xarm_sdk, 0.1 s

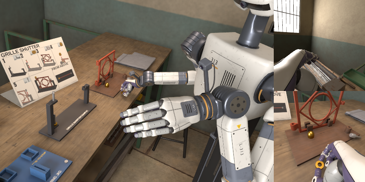R 187 -605 22, 49 -8 -87, -16 -99 0, 9, tips 17 29 106, 18 62 108, 6 44 66, -10 41 59, -21 40 54. L 552 127 471, 57 -58 -58, -82 -38 -42, 96, tips 15 12 123, 21 -106 124, 4 -106 125, -13 -107 122, -28 -104 102. Camera 818 504 811, -48 -72 -51, -87 48 14
right.set_servo_cartesian([187.5, -605.2, 21.5, 179.8, -30.0, -8.9])
right.set_gripper_position(81)
right.move_thumb(17.1, 29.0, 105.8)
right.move_index(17.9, 61.8, 107.6)
right.move_middle(6.4, 44.4, 66.1)
right.move_ring(-9.8, 41.0, 59.3)
right.move_little(-21.3, 40.3, 53.5)
left.set_servo_cartesian([552.0, 127.3, 470.7, -143.9, -43.9, -92.0])
left.set_gripper_position(850)
left.move_thumb(15.0, 12.0, 123.1)
left.move_index(21.1, -105.6, 124.2)
left.move_middle(4.0, -106.2, 125.3)
left.move_ring(-12.6, -106.9, 121.5)
left.move_little(-28.2, -104.4, 102.2)

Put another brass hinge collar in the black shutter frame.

right.set_servo_cartesian([217.1, -591.7, 45.5, 179.8, -30.0, -5.9])
right.set_gripper_position(64)
right.move_thumb(16.8, 29.6, 105.3)
right.move_index(18.0, 58.9, 106.7)
right.move_middle(6.4, 44.5, 66.1)
right.move_ring(-9.9, 41.3, 59.3)
right.move_little(-21.0, 39.8, 54.0)
left.set_servo_cartesian([552.2, 127.3, 470.5, -143.9, -43.9, -92.0])
